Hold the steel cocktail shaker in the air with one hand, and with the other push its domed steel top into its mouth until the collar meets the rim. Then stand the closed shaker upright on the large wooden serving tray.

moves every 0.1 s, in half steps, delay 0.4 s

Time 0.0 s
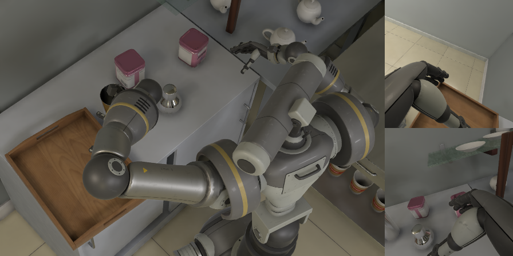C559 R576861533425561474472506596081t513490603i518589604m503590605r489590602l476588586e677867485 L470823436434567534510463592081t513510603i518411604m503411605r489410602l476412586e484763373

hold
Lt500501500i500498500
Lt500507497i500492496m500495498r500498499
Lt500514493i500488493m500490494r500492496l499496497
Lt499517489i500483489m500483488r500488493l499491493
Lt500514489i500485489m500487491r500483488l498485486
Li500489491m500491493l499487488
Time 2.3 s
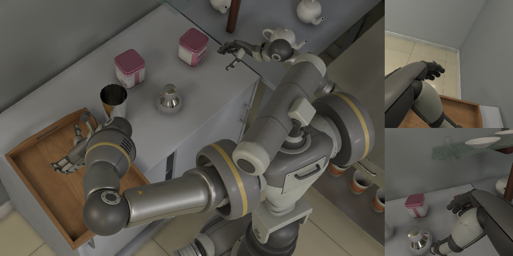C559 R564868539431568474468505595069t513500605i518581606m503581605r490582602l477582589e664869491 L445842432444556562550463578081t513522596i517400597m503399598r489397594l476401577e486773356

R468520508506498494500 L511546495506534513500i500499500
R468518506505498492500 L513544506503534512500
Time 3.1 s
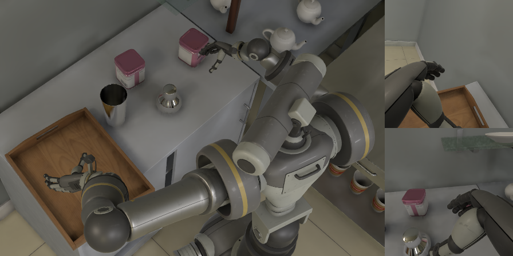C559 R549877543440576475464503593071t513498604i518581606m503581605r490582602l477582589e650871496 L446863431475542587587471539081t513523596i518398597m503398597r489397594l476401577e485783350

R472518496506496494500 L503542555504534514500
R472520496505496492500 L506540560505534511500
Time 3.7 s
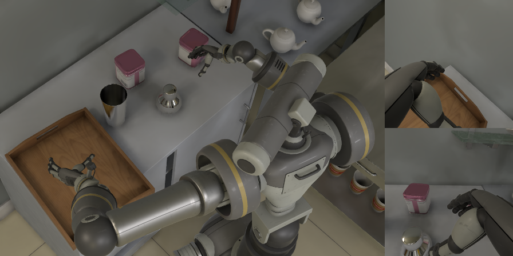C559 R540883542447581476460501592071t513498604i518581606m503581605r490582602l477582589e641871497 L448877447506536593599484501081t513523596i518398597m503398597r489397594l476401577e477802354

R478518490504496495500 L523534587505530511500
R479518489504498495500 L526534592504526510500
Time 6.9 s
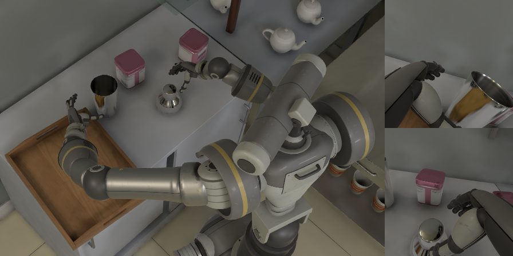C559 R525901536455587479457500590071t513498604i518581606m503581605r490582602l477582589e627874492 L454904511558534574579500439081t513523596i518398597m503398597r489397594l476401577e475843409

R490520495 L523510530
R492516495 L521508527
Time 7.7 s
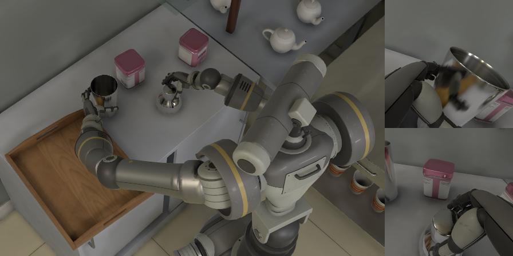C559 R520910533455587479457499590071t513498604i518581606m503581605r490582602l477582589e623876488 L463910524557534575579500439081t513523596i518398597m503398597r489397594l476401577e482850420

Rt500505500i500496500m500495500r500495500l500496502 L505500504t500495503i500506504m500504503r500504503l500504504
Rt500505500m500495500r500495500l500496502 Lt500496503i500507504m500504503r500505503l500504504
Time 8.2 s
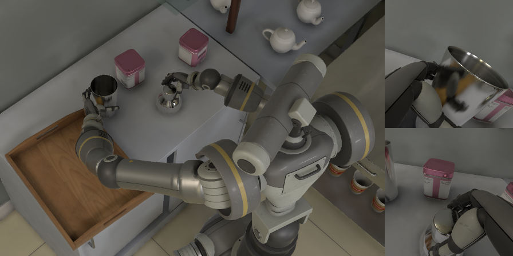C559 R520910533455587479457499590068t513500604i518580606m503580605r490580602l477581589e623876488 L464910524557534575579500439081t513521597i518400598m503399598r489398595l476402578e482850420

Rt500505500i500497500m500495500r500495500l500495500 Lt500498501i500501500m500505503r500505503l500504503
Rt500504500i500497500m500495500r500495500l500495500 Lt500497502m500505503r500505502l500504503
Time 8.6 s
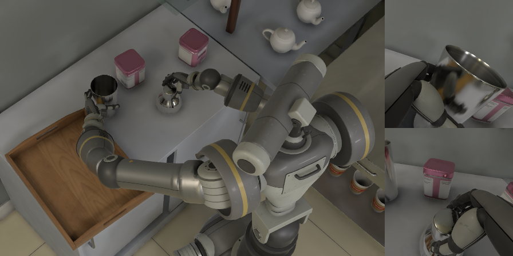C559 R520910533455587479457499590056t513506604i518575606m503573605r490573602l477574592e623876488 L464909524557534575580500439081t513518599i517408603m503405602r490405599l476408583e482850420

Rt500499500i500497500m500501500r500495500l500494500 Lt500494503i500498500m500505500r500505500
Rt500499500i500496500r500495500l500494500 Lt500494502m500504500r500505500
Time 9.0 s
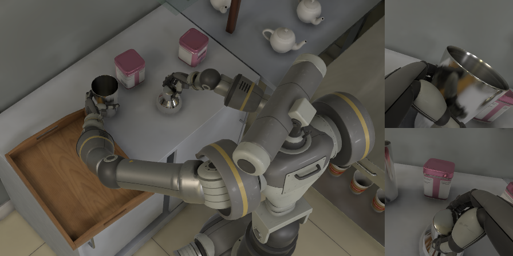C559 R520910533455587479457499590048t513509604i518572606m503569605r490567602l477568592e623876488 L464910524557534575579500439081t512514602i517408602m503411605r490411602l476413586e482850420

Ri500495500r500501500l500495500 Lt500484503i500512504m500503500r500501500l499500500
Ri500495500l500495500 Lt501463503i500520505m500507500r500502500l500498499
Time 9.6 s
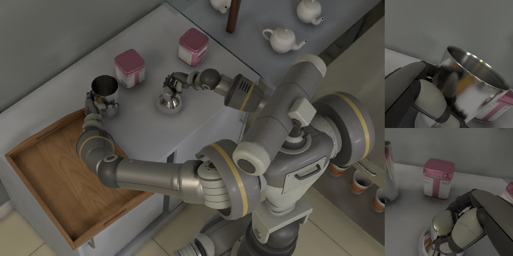C559 R520910533455587479457499590048t513507605i518566606m503570605r489563602l476557592e623876488 L464909524557534575579500439081t513511603i517411604m503415605r490417602l477420590e482850420

R498490501t504543483i499473492m500485497r501493499 L500490500
R500478500t503540486i500474493m501486497l500497500e505492511 L500478500
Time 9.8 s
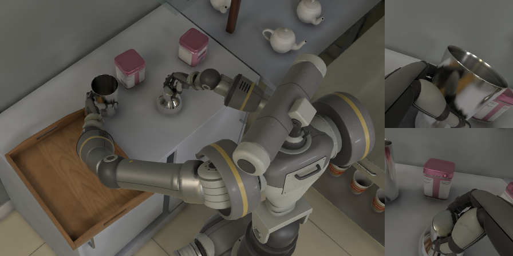C559 R520910533455587479457499590045t513509604i518565606m503568605r489563602l476560592e623876488 L464909524557534575579500439076t513502605i517412604m503415605r489416602l477419589e482850420

R502460499t501532491i500479495m501489498r501494499 L500460500
R502450499t500532491 L500450500
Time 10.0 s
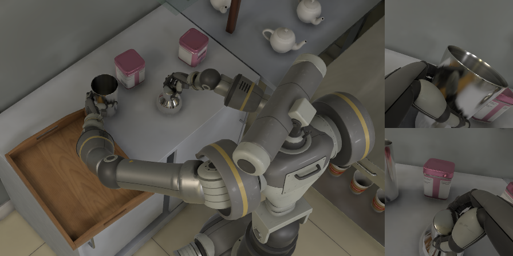C559 R520910533455587479457499590042t514512604i517566606m503568605r489562602l476563592e622876488 L464909524557534575579500439076t513503605i517413604m503416605r489417602l477420590e482850420

R501456502t500534490i499479495 L500454500m501516499r501509501l500498499
R501472502t501538487i499477494m500488498r501494499 L500468500
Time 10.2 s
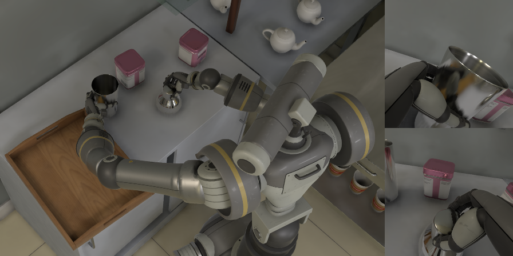C559 R520909533455587479457500590042t514512604i517566606m503567605r489562602l476564592e623876489 L464909524557534575580500439076t513504605i517413605m503416605r489418602l477421590e481849418

R500486500t502542484i499474493m500487497r501493498 L500484500
Rt502544482i498473492m501486496
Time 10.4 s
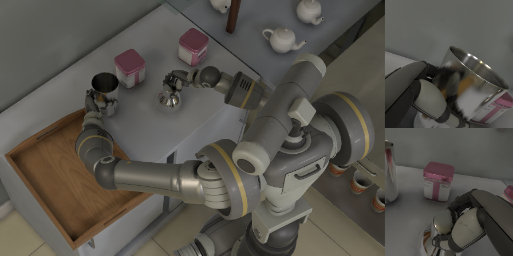C559 R520904533455587479457499590042t514512605i518565606m503567605r489562602l476561592e623875491 L464904524557534575580500439076t512504605i517413605m503417605r489418602l477421590e478846416

hold
hold
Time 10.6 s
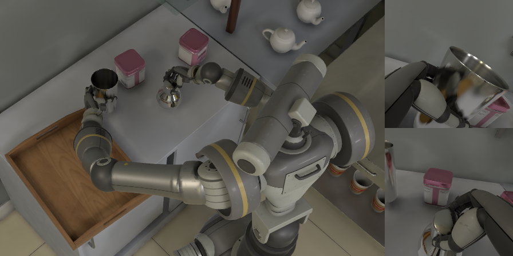C559 R520900533455587479457499590042t514512605i518565606m503567605r489562602l476561592e623874491 L464899524557534575580500439076t512504605i517413605m503417605r489418602l477421590e477844414

R499488498500498500500 L504496495500502500500
R499474498 L507494489t501456497i500524503
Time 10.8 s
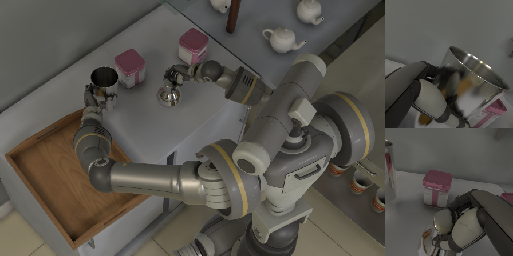C559 R520899533455587479457500590042t514512605i519565606m503567605r489562602l476561592e623874492 L464898524557534575580500439076t512504605i517413605m503417605r489418602l477421590e477844414

R498452497500496500500 L511488477500504500500
R498436492500494500500 L517486466500506500500
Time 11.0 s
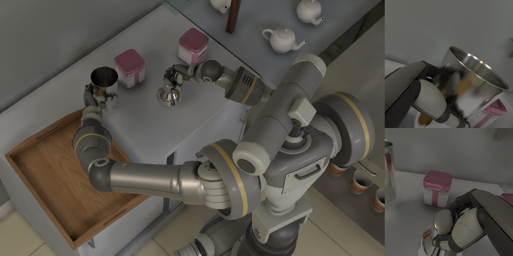C559 R520899533455587479457500590042t514512605i517565606m503567605r489562602l476561592e623874492 L464898524557534575580500439076t512504605i517413605m503417605r489418602l477421590e477844414

R494418490500492500500 L524480462500508500500
R492408486500492500500 L529478459500510500500
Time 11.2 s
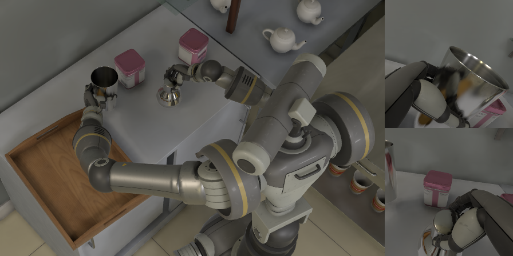C559 R520897533455587478456500590042t514512605i517565606m503567605r489562602l476561592e623873492 L465898524558534574579500439076t512504605i517413605m503417605r489418602l477420590e476844413

R488404484500492500500t501543482e481466530 L530476458500510500500
R487406482499490498500e480460536 L535480457500510500500
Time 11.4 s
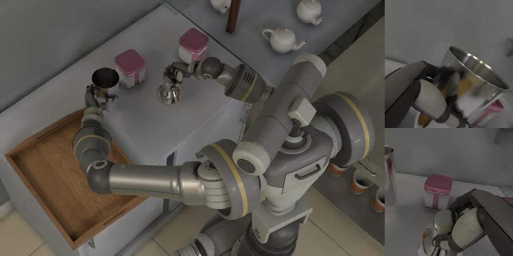C559 R520892533455587478455499589042t514512605i517565606m503567605r489562602l476561592e622871494 L466897521559534573578500437076t512504605i517414605m503417605r489418602l477420590e475842408

R485406479499488498500e484446543 L541480463500512500500i500522503
R480408472500488500500e479444539 L546480467500514500500
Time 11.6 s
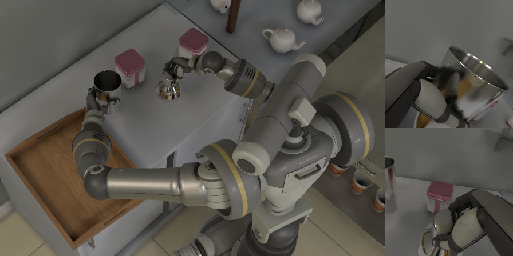C559 R519883531456587477452499588042t514512605i517565606m503567605r489562602l476561592e621869497 L469895517561534571576500435076t512504605i517414605m503417605r489418602l477420590e473840403

R476412465500488500500e469452526 L553478475502514499500
R469422458498486501500 L561484481502514499500
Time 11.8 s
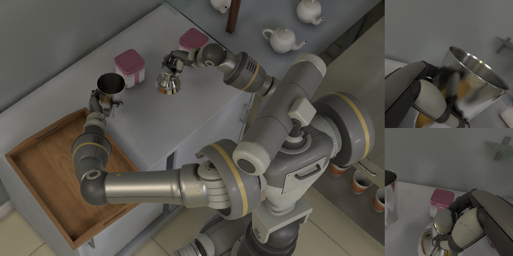C559 R518872529457587475450499586042t514512604i517565605m503567605r489562602l476561592e619864501 L472892512563535569574500432076t512504605i517414605m503417605r489418602l477420590e472839398

R463434452498486501500 L567488494500516500500
R461448449500486500500 L570490504500516500500
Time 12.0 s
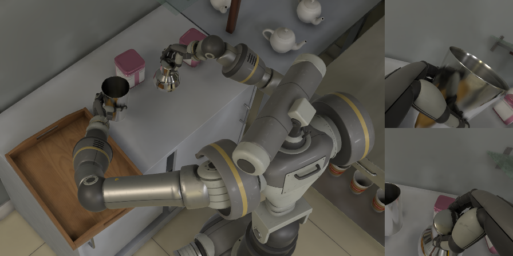C559 R516862527458587473446500584042t513512604i517565605m503567605r489562602l476561592e617858505 L477890508566535566571500429076t512504605i517414605m503417605r489418602l477420590e471836395

R463464452500488500500 L566494511500512500500
R468478459500492500500 L555498513500508500500
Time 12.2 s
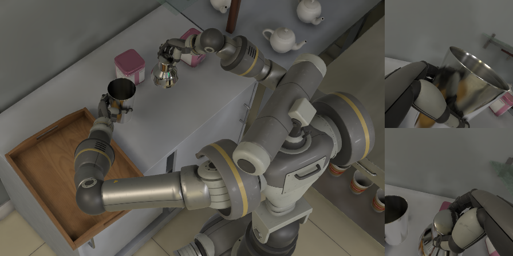C559 R513853523459587471442500581042t513512604i517565605m503567605r489562602l476561592e612854507 L483888505570534563567500426076t512504605i517414605m503417605r489418602l477420590e471836393

R477490470500496500500 L538498512500506500500
R486496481 L523498507
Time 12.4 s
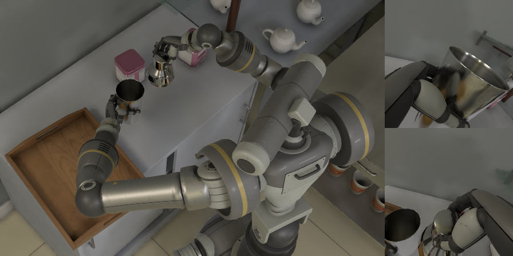C559 R509846517461586468438500578042t513512604i517565605m503567605r489562602l476561592e607851506 L490887505573534559562500422076t512504605i517414605m503417605r489418602l477420590e471836393

Rt501543483 L509498504
L503500501
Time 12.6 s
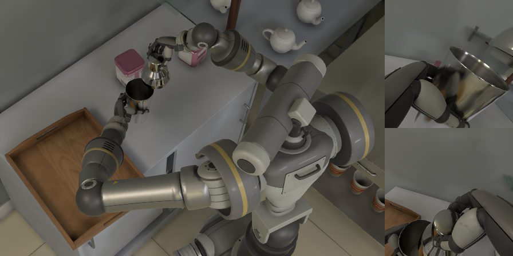C559 R505843512462587467434500575042t513512604i517565605m503567605r489562602l476561592e603849506 L497887506576534556559500420076t512504605i517414605m503417605r489418602l477420590e472838394

hold
hold
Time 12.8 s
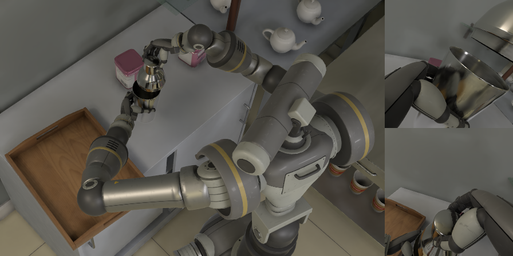C559 R503842509463587467434500575042t513512604i517565605m503567605r489562602l476561592e601849505 L501887507577534554558500418076t512504605i517414605m503417605r489418602l477420590e472839395

R500512496503500501500
R499524491506500501500 Li499521504m501516500
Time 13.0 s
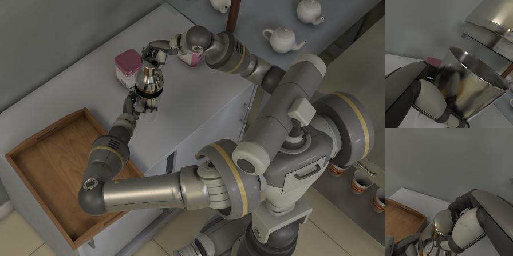C559 R502842509463587467434500575042t513512604i517565605m503567605r489562602l476561592e601849505 L502887507577534554558500418076t512504605i517414605m503417605r489418602l477420590e472839395

R500526493
R501520497
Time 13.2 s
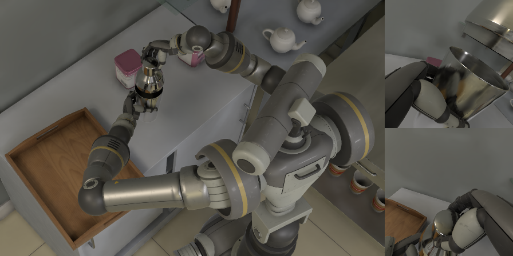C559 R503842509463587467434500575042t512512604i517565605m503567605r489562602l476561592e601849505 L502887507577534554558500418076t512504605i517414605m503417605r489418602l477420590e472839395

R499514498
R499512498
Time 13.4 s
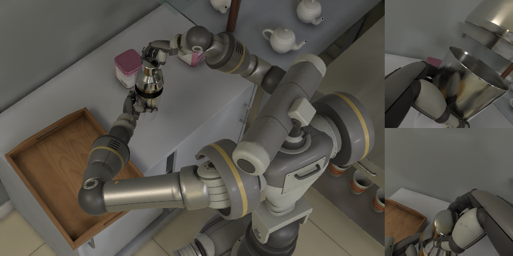C559 R502844508462587468434499575042t512512604i517565605m503567605r489562602l476561592e602851504 L502887507577534554558500418076t512504605i517414605m503417605r489418602l477420590e472839395

R500512500
R501512502
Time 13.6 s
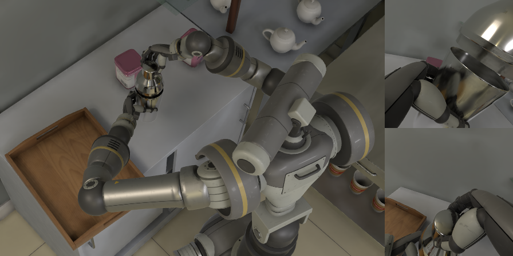C559 R502847508462587469434498575042t512512604i517565605m503567605r489562602l476561592e602852504 L502887507577534554558500418078t511505604i517412605m503418606r489419602l477420590e472839395

R501512502 L503498501
R502514499501500502500 L503496501501500497500
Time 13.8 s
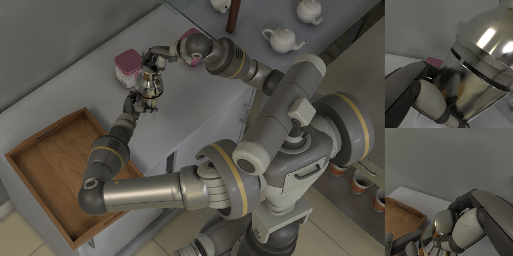C559 R502848508462587469434498575042t512512604i517565605m503567605r489562602l476561592e603853503 L502887507577534554558500418078t511505604i517412605m503418606r489419602l477420590e472839395

R502518499 Lt504455498i500522504m501514499
R503520501499500503500 L501494502502500499500
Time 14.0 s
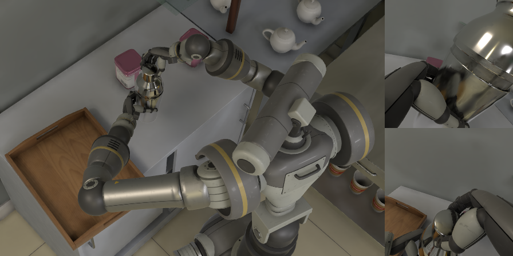C559 R502849508462587469433498575042t512512604i517565605m503567605r489562602l476561592e603853503 L502887507577534554558500418078t511505604i517412605m503418606r489419602l477420590e472839395

R501522502 L501492502503500498500
R503524501498500501500
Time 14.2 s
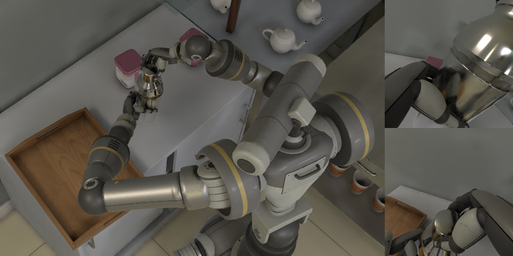C559 R502850508462587469433498575042t512512604i517565605m503567605r489562602l476561592e604854503 L502888507577534554558499418078t510505604i516412605m503418606r489419602l477420590e472839395

R502526499 L501490502
R503528501498500501500 L503490501502500499500
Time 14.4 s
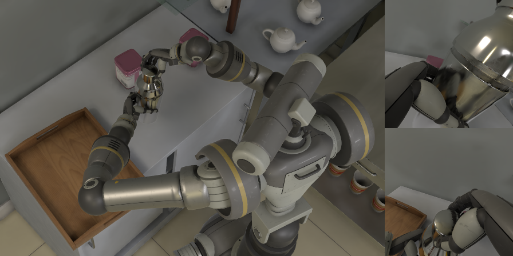C559 R502851508461587469433497575042t512511604i517565605m503567605r489562602l476561592e604855502 L502888507577533554558498418078t510505604i516412604m502418606r488419603l477420590e472839395

R501528502 L503490501503500498500t508455498
R500528500500502500500 L501490502503500498500t506453497i501526504m502513499r502506500
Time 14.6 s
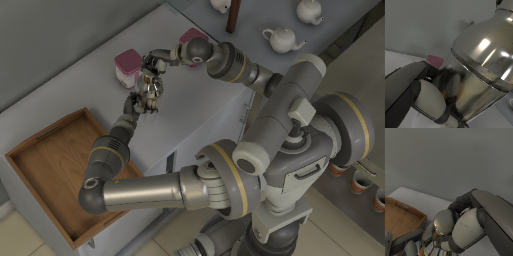C559 R502852508460586469433496574042t513511604i517565605m503567605r489562602l476561592e605856502 L502888507578532554558498419078t509505604i515411604m502418606r488419602l477420590e472840396

R500526500500502500500
R502522499
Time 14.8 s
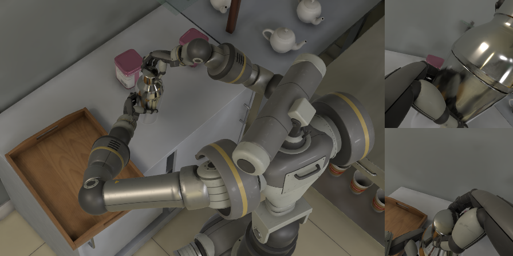C559 R503853508459586468433496574042t513511604i517565605m503567605r489562602l476561592e606857502 L502888507578532554558498419078t508505604i515412604m502418606r488419602l477420590e472840396

Rt503544482i500475492r501495499
hold
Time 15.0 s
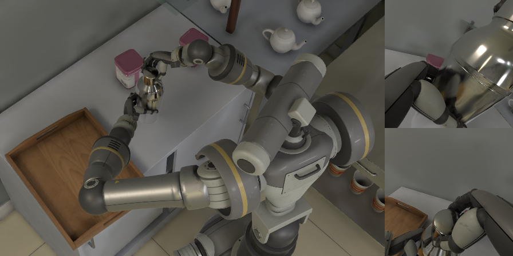C559 R503854508459585468433496574042t514511604i517565605m503566605r489561602l476561592e606858501 L502888507578531554558497419078t507505604i515412604m502418606r488419602l477420590e472840396

hold
R500524500
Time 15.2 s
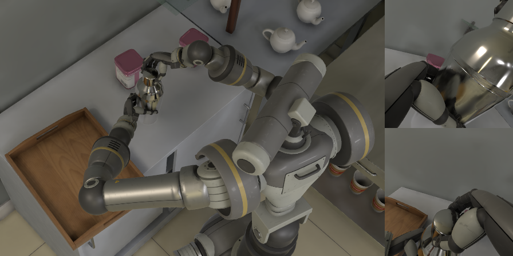C559 R503855508458585468433495574042t515511604i517565605m503566605r489561602l476561592e607858501 L502889507578531554558496419078t505505604i515412604m502418606r488418602l477420590e472840396

R498528501497500499500 L502486503506500501500
R498532501
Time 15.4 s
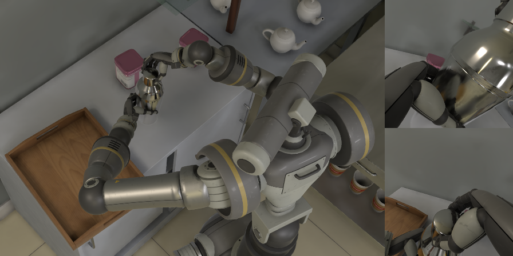C559 R503855508458585468433495574042t516511604i518565605m504566605r489561602l476561592e607858501 L502889507578530554558496419078t505506604i515412604m502418606r488419602l477420590e472840396

R501532502496502498500 L502484503507500503500
R501530502 L502482503507500503500
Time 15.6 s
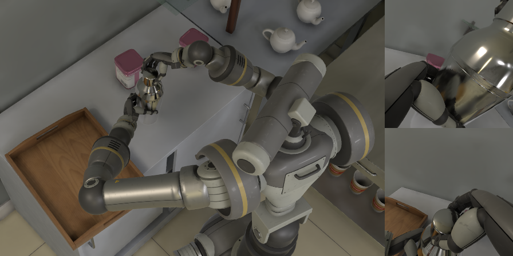C559 R503855508458585468433495574042t517512604i518565605m504566605r490561602l476561592e607858501 L502889507578530554558496419078t505506604i515412604m502418606r488419602l477420590e472840396

R500528500
hold
